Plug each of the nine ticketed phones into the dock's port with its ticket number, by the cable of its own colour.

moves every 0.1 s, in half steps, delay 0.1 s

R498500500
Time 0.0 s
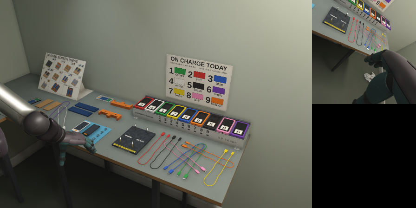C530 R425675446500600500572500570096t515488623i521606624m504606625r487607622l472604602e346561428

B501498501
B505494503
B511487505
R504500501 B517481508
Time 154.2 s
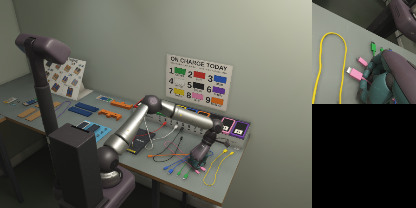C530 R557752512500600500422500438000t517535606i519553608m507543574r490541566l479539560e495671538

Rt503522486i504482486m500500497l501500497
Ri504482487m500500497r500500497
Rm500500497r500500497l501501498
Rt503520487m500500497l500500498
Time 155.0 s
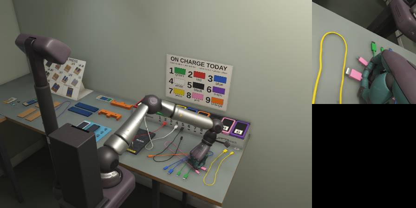C530 R558752512500600500422500438000t517540605i520551607m507544567r491540559l479540554e495671538

Rt502507497i501493497m500501500r499501500
Rt502504498i501496498m499500502r499500502l500500501
Rt502504498i501497498m499500504r500500503l500499502
Rr500500503l500499503
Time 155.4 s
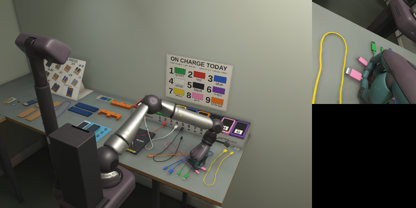C530 R558752512500600500422500438000t516538606i520551607m507544566r490541559l479541553e495671538

hold
Rm500499502r500500502
hold
hold
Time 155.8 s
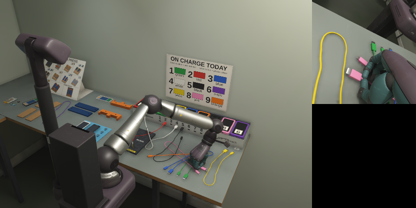C530 R558752512500600500422500438000t516538606i520551607m506543570r490541562l478540556e495671538

Rt502504498i500497499l501500501
Rt502501499i500501500m500500502r500499501
Rt501496500i499507500m500500503r500500502l500500502
Rt501495500i499510501m500501503r500500502
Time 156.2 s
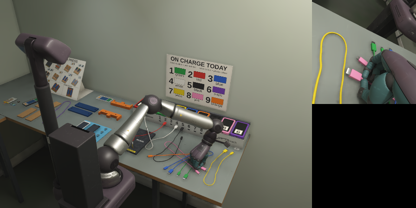C530 R558752512500600500422500438000t516538606i520552607m506543571r490541563l479540557e495671538

Rt500495500i498510501r500500502l500500502
Rt500496501i498508502m500500501
hold
Rt500500501i498504501r500500501
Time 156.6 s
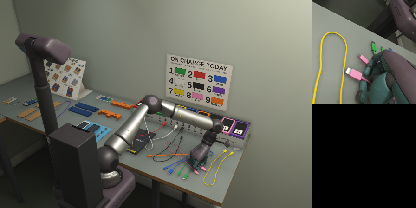C530 R558752512500600500422500438006t517532606i518562607m506544574r490540565l478540559e495671538

hold
Rt501501499i499500500
Rt501504498i501495499m500500498r500500498l500500499
R498504498t501508496i501492497m500500497r500500497l501500497
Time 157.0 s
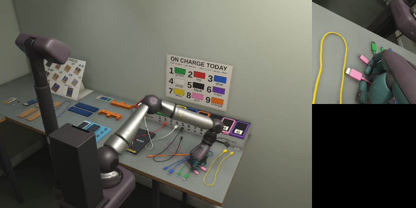C530 R558752512500600500422500438006t518533606i518563607m506543574r490540566l478540559e495671538

Rt501512494i502488494m500500497r500500497
Rt502517491i503484491m500500497r500500497l501500498
Rt502516492i503486492m500500497r500500497l500500498
Rt502515492i503486493m500500497r500500497l500500498
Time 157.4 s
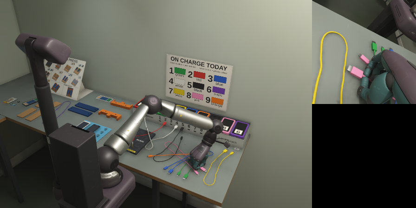C530 R558753512500600500422500438000t519541602i520555604m506543570r490540562l479540556e495672538

Rt501513493i502487494m500500497r500500497l500500498
Rt501509495i502490495m500500497r500500497l500501498
Rt501507497i502492497m500500497l500501498
Rt501505498i501494498m500501498r499501499
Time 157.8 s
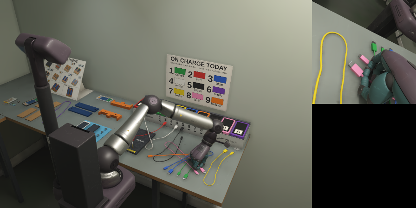C530 R558753512500600500422500438000t518542604i519555606m506543566r490540559l479540553e495672538

Rt500502499i500497499m500501500r499502500
Rt499501500i498498500m500500503r500501502l500500502
Rm500500504r500500503l500499503
Ri500498500m500500504r500499503
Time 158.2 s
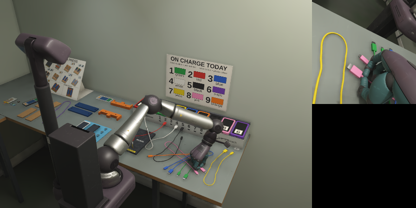C530 R558752512500600500422500438000t518540605i519555606m506544566r490542559l478541554e495672538

Rm500500503l501499502
R498494500r500500502
R498484500e493498503
R498474500m500500501
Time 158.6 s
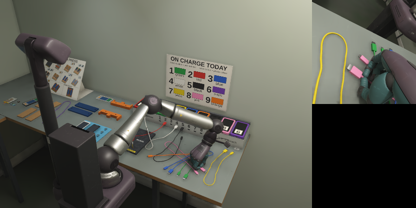C530 R558752512500600500422500438000t518540605i519555607m506544570r490541562l479539556e495671538

R500470500t500503499i500497499
R500478498r500500499
Rm500500499
R498496498
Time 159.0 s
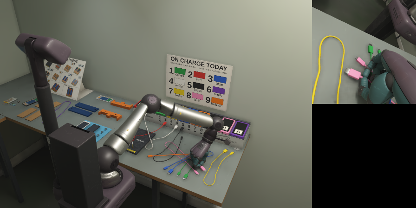C530 R558748512500600500422500437000t518540606i519555608m506543570r490541562l479539556e494670538

hold
hold
R498482498i501497498l500501499
R499464496500498500500
R502436490500496498500
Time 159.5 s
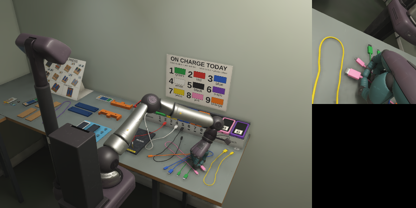C530 R558747512500600500422500438000t518540606i519555608m506543569r490541562l479540556e493669538

R503418482498490498500
R507412461498482498500t500503498
R511418439496470497500
R517442416495454495500
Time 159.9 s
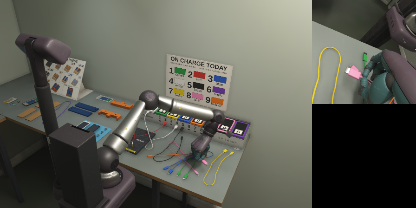C530 R559733508501600500427500432000t518540606i519555607m506543569r490541562l479540555e490661536

R521468406495440493500
R520488424494432491500
R515496460494428491500l500500501
R507498518494426489500m500500501
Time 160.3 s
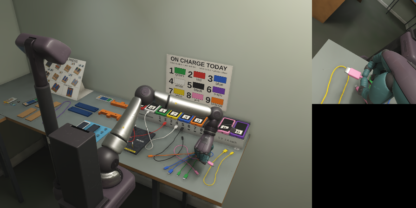C530 R562728494505600498453501412000t518540606i519555607m506543569r490541562l479540555e484654535

R500500565496426489500r500500501
R496500603498428489500
R494500621498428489500
R493500629500428488500
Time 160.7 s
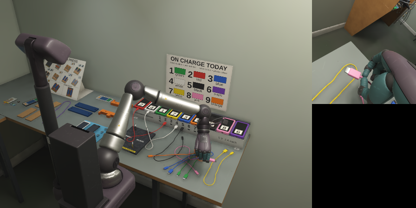C530 R563728505512599500495501400000t518540606i519555607m506543570r490541562l478540556e470650538

R493500629502428488500
R493500629504430491500i500496498m500500499r500500499
R495500629504430491500t500504498l501500499
R495498629504430491500t500503499i500497499m500500498r500500498
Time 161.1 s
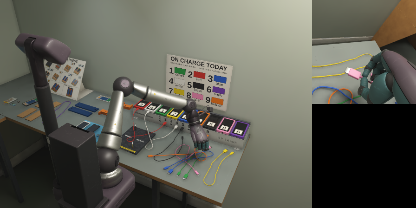C530 R562728525516599506531500405000t518540606i519555607m506543570r490541562l478540556e460647539

R493500627506430491500m500500499r500500499
R495504619508430491500t501504498i501496498
R496512609510434492500t501505497i501495497
R498526589507446493500t501506497i501494497
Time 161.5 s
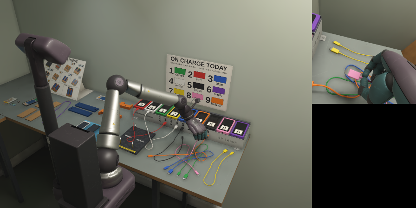C530 R562728549516597516571500429000t518540606i519555608m506543569r490541561l479540555e453643536

R498540569505462495500t501507496
R500558547503476496500i501493496
R499568530502486498500t501508496
R499570518502492500500t501509495i502492495
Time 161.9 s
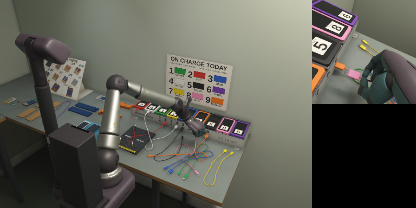C530 R561736562515596522585499447000t518540606i519554608m506543568r490541561l479540555e455646539

R500564510502494500500i502491495m500501498r500501498l500500498
R499544504t501510494m500500497
Rt501511494i501490494m500500497r500501497l500500498
Rm500500497l500501498
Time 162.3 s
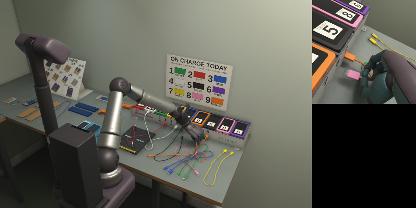C530 R561746564514596523587500450000t518541606i520555608m506544566r490542559l479540554e457650542

Rm500501498r499501498
hold
hold
hold
hold
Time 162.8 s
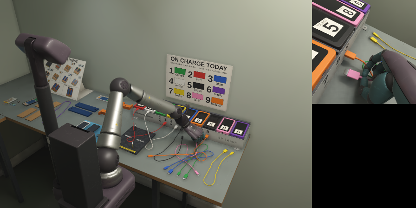C530 R561746564514596523587500450000t517541606i520555609m506545564r490543557l478541552e457650542

R502498498i501489493m500501499r500501499l500501499
hold
hold
hold
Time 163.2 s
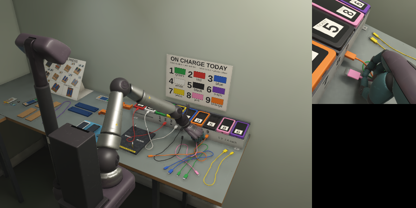C530 R561746564514596523587500450000t517541606i519555608m506546563r490543556l478542551e457650542

hold
R502498500507502507500
R505498505512502514500
R508496510516504521500
R508496512516504523500
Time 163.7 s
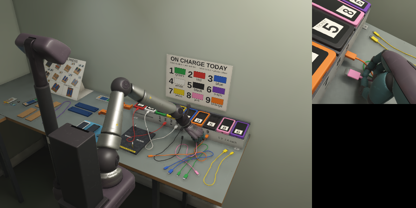C530 R562746565509596527586506449000t517541606i519555608m506546563r490543556l478542551e462647538

R506494511514502521500
R504496509510502514500
R504496509
R506498511
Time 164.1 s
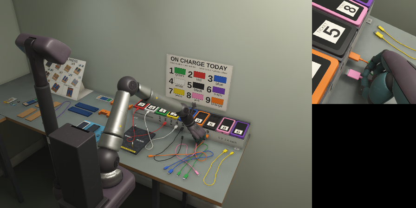C530 R562746567500594533584518448000t517541606i519555608m506546563r490543556l478542551e468645535

R506498511
R506498509
Rt503512493i503488493
R503498509t503514491i503486491
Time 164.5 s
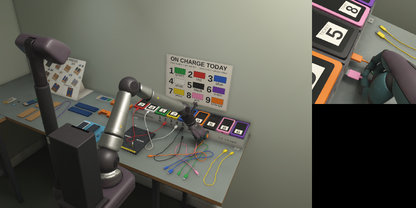C530 R563745568499594534583520448000t517541606i519555608m506546563r490543556l478542551e469646535

Rt504516489i504484489
Rt504518487i504482487
Rt505520485i505480485
Rt505522484i505479484
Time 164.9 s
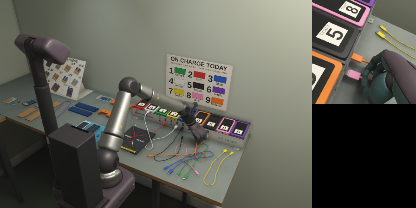C530 R563746568499594534583520448000t516541606i519555608m506546563r490543556l478542551e469646535

R500498502
R495498493
R491498484
R486498475
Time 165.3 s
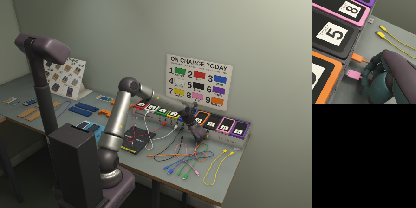C530 R563746568499594534583520448000t517541607i519555609m506546563r490543556l478542551e469646535

R489498474500500502500
R493500482
R497500491t504519486i504481486m500500499r500500499
Rt503515490i503485490m500500498r500501498l500500499
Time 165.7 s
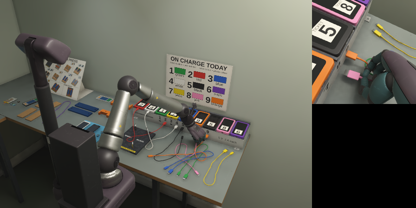C530 R561746565499594534583520448000t517542607i519555609m506546563r490543556l478542551e468644533

Rt502511493i502488493m500500499
hold
Rm500500501r500499500
hold
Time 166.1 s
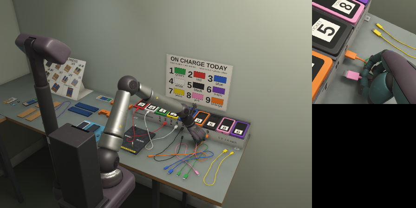C530 R561746565498594534583520448000t517543606i521553609m506546561r490544555l478542550e468643533

Rt502511494i500489493r500500501l501500501
Rt502511493i500489492
R498500498498500500500t502512493i501488492
R494502497488500498500t503513492i502487491
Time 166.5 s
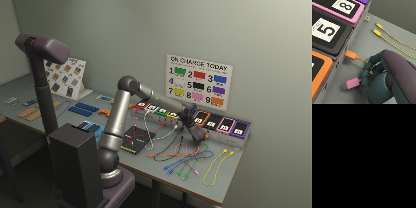C530 R561746565498594534583520448000t517543606i520553609m506546562r490544556l478542551e468644533

R490504498478500498500
R484506497470502499500t504514491i503486490
R482508497465502500500
R482508497464502498500
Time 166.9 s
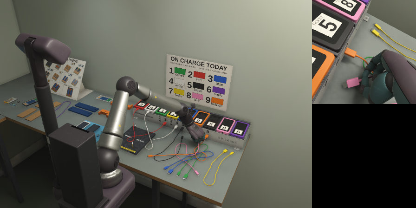C530 R560746564499597524583514446000t516543606i519553609m506546562r490544556l478542551e465647537

R484510497466502498500t504515490i503485489
R486512497472502499500
R492514499482502499500i503484488
R496520497490502500500i503485489
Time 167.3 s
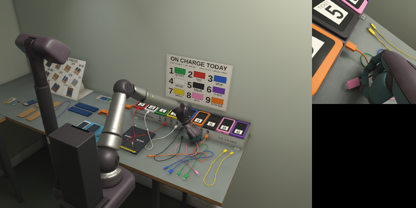C530 R557749563500600503583502444000t516544606i519553609m506546562r490544556l478542551e460655545

R498522498496500499500t503512492i502487490
Rt502505496i501495495m500499504r500498503l500499501
Rt501494500i499505499m500498508r500496505l501499504
Rt501488502i498509500m500498511r500497508l501497506
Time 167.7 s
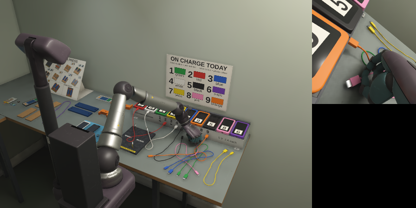C530 R557751563501600500582500443000t516544605i520552607m506545563r490543557l478542551e460657546

Ri499508501m500498505l501498506
Ri499507501m500500503r500500504l500499504
Rt500498500i499505502m500501502
Ri499505502r500500501l500500501
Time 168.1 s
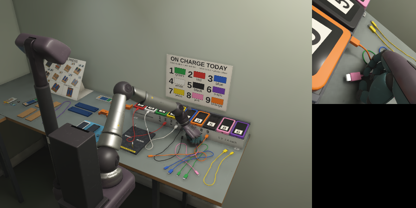C530 R556752563500600500582500443004t517532607i518560606m507543573r490540565l479539558e460657546

hold
hold
Ri499503503
hold
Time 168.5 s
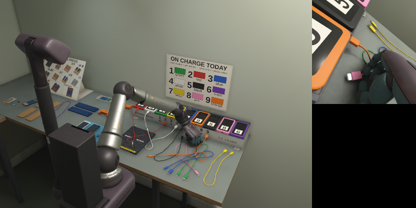C530 R556752563501600500582500443006t517532607i518562607m507544574r490540566l479539559e460657546

R501496496i499502503
R501484496500496500500
R501476496500488500500
R500476498500478500500
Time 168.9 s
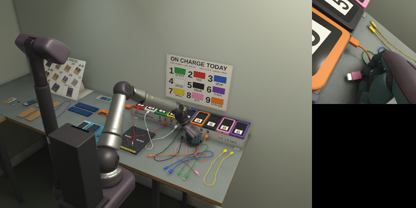C530 R556751563501600500583500444006t517532607i518563609m507544574r490540566l479539559e460656546

R500482498500470500500i500499499
R500486500500464500500i500498498
R502486498500460500500
R502486498500458500500i500499499
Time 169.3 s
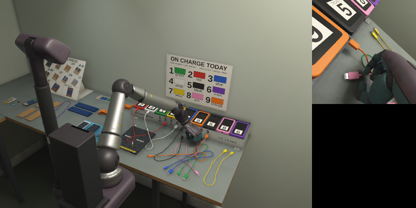C530 R557747563500600500592500460006t517532607i518563608m507544574r490540566l479539559e459650541

R502484498500458500500
R500484500502458500500
R500484498502458500500
R500486498502458500500
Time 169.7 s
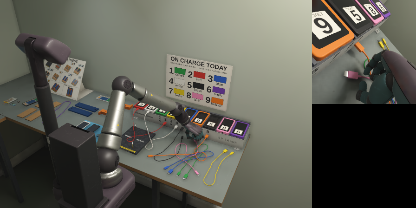C530 R557745563500600500599500484006t517532607i518562608m507544574r490540566l479539559e461643535

R502486498500460500500
R500488498500468500500
R500492498500476500500
hold
